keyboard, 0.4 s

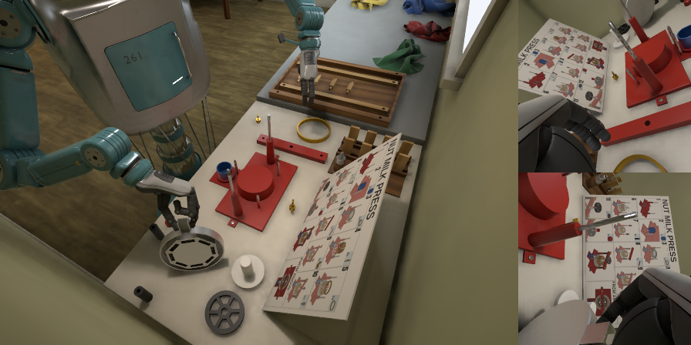R -201 536 293, 8 85 -52, 99 -1 15, 10, tips 15 28 124, 16 63 125, 7 45 63. L 118 551 766, 0 100 0, -4 0 100, 61, tips 15 -9 125, 21 -84 125, 4 -84 125. Base. Camera 1482, -5 78 63, 100 6 0

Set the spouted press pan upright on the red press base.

R> a1 w13 x10
